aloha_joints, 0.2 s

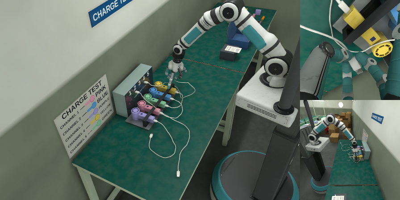R joints -8 43 97 -1 28 6, 666 80 123, 20 1 -98, 98 4 20, 10, tips 0 -6 139, 103 -34 138, 14 9 144, -13 8 144, -103 -33 138. Torso joints 759. Base. Camera -249 1256 1218, 53 -54 -65, -75 -65 -7
[-0.136, 0.752, 1.696, -0.026, 0.485, 0.111, 0.06, 0.000, -0.006, 0.139, 0.103, -0.034, 0.138, 0.014, 0.009, 0.144, -0.013, 0.008, 0.144, -0.103, -0.033, 0.138, 0.759, 0.000, 0.000, 0.000]

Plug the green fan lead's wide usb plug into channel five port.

[-0.200, 0.755, 1.682, -0.029, 0.399, 0.092, 0.06, 0.000, -0.012, 0.143, 0.097, -0.032, 0.142, 0.008, 0.011, 0.144, -0.007, 0.010, 0.144, -0.097, -0.031, 0.142, 0.759, 0.000, 0.000, 0.000]
